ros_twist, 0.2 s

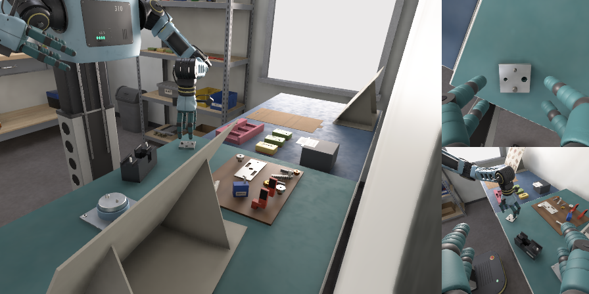R 325 -302 352, 30 83 -48, 93 -37 -6, 112, tips 19 -66 131, 19 66 131, -19 66 131, -19 -66 131. L 415 55 64, 0 0 -100, 53 -85 0, 72, tips 19 44 131, 19 -44 131, -19 -44 131, -19 44 131. Base. Camera 1049 -696 460, -49 76 -42, 83 56 4

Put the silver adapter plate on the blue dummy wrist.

right_twist: {linear: {x: 0.000, y: 0.000, z: 0.000}, angular: {x: 0.00, y: 0.00, z: 0.00}}
right_gripper: {position: 0.112}
right_thumb: {thumb_x: 0.000, thumb_y: 0.000, thumb_z: 0.000}
right_index: {index_x: 0.000, index_y: 0.000, index_z: 0.000}
right_middle: {middle_x: 0.000, middle_y: 0.000, middle_z: 0.000}
right_ring: {ring_x: 0.000, ring_y: 0.000, ring_z: 0.000}
left_twist: {linear: {x: 0.001, y: 0.001, z: -0.079}, angular: {x: 0.00, y: 0.00, z: 0.00}}
left_gripper: {position: 0.072}
left_thumb: {thumb_x: 0.000, thumb_y: 0.000, thumb_z: 0.000}
left_index: {index_x: 0.000, index_y: 0.000, index_z: 0.000}
left_middle: {middle_x: 0.000, middle_y: 0.000, middle_z: 0.000}
left_ring: {ring_x: 0.000, ring_y: 0.000, ring_z: 0.000}
cmd_vel: {linear: {x: 0.000, y: 0.000}, angular: {z: 0.00}}
